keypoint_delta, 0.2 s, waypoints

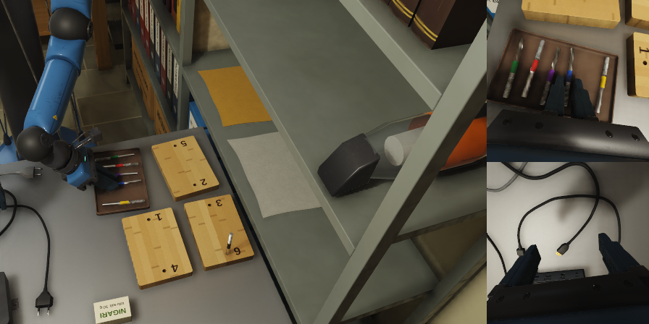R -450 936 615, 0 100 0, 91 0 42, 94. L -203 1011 771, 61 77 21, 32 0 -95, 16. Camera 1035, 9 76 65, 99 -12 0

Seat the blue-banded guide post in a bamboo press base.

R500500500 L501502501494500513505500483
